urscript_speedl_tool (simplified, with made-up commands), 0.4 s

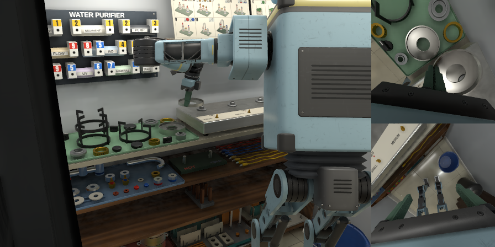R 549 234 1307, 0 100 0, 100 0 -2, 110. L 9 375 1375, -15 99 6, 35 0 94, 3. Base. Camera 1287, 0 33 95, 100 -1 0

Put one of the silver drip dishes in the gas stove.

right: speedl(in_tool([0.000, 0.000, 0.000, 0.00, 0.00, 0.00]), a=5)
right: rq_move(0)
left: speedl(in_tool([-0.091, 0.139, -0.005, 0.04, 0.02, -0.27]), a=5)
left: rq_move(255)
set_base([0.000, 0.000, 0.000])
